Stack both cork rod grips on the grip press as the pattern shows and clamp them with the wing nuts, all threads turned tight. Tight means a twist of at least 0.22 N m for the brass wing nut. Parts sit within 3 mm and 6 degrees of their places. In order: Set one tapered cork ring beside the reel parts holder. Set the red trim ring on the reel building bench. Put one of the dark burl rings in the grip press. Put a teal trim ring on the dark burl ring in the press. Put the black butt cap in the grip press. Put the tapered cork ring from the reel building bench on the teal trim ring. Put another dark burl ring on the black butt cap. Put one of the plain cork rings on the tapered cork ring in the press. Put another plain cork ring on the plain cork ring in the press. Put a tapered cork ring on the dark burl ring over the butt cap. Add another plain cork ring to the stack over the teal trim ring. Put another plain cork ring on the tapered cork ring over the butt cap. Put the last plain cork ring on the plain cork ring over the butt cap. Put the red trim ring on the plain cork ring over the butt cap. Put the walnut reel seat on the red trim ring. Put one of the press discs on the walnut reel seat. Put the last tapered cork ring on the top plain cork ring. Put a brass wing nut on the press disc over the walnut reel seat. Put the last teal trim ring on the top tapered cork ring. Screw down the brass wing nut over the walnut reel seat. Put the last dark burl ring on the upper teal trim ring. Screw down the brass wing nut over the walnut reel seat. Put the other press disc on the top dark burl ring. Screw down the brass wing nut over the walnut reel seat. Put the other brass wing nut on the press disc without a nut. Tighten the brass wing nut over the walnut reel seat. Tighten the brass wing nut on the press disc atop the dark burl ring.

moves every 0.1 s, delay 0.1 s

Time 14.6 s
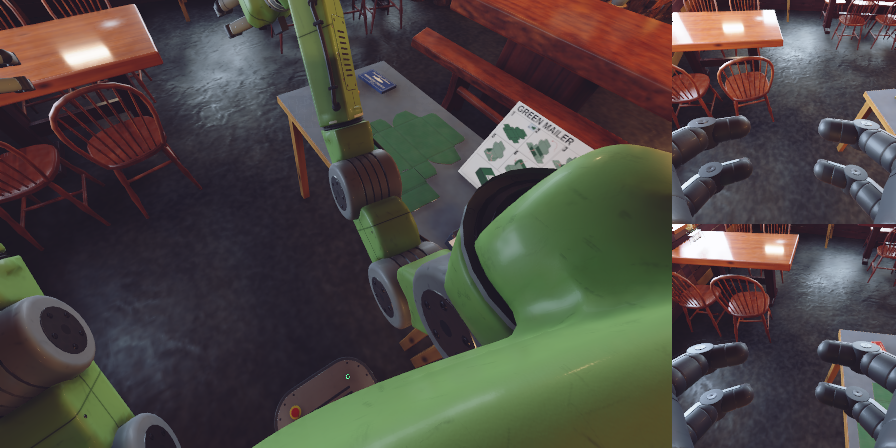C558 R456563413443550565576500565048t518468630i518532631m482532631r482468631e514587321 L363563357470550581594500535048t518532630i518468631m482468631r482532631e421577255

B537499501
R501499499 B538500500
B540500500
B542500500
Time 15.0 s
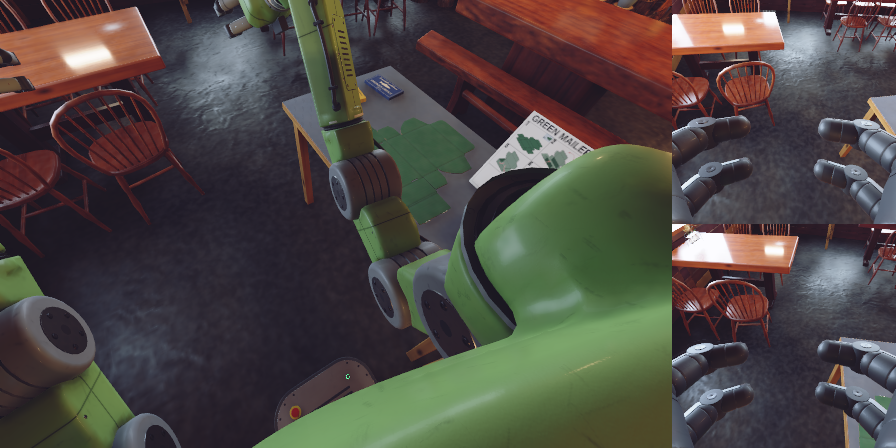C558 R456563413443550566576500565048t518468630i518532631m482532631r482468631e514587321 L363563357469550581594500535048t518532630i518468631m482468631r482532631e421577255

B543499501
B545499501
B547500500
B548500500
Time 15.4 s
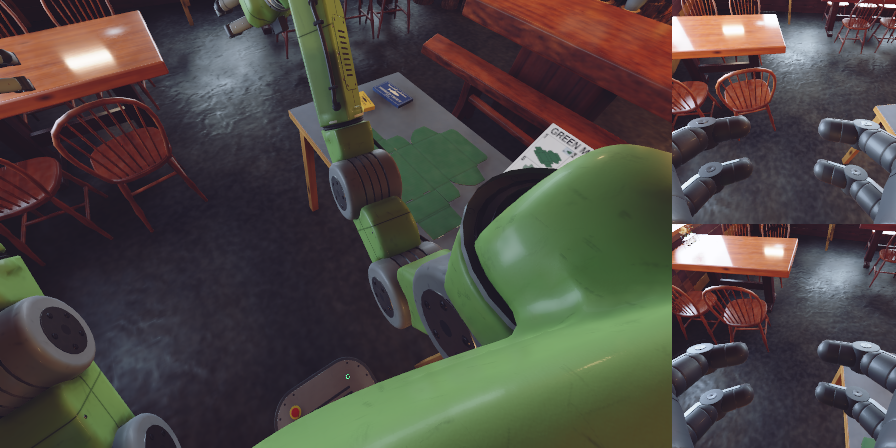C558 R456563413443550566576500565048t518468630i518532631m482532631r482468631e514587321 L363563357470550581594500535048t518532630i518468631m482468631r482532631e422577255

B549500500
B550499501
B551500501
B553500501
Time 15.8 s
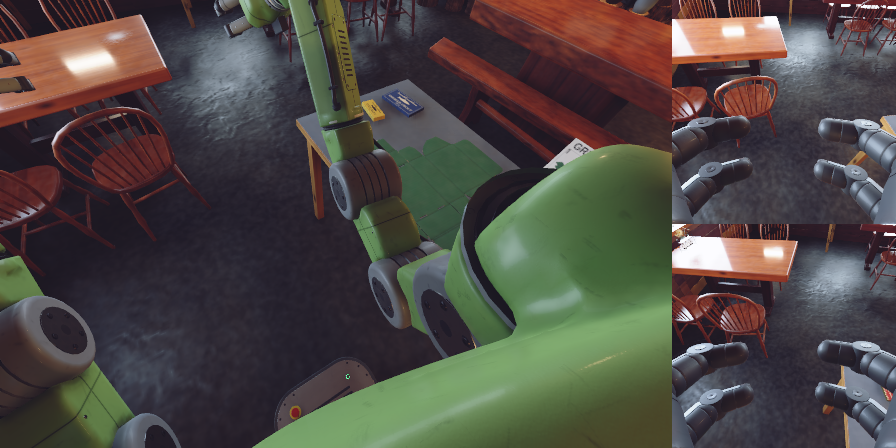C558 R456563413443550566576500565048t518468630i518532631m482532631r482468631e515587320 L363563357470550581594500535048t518532630i518468631m482468631r482532631e422577255

B554500500
B555499500
B555499501
B556499501
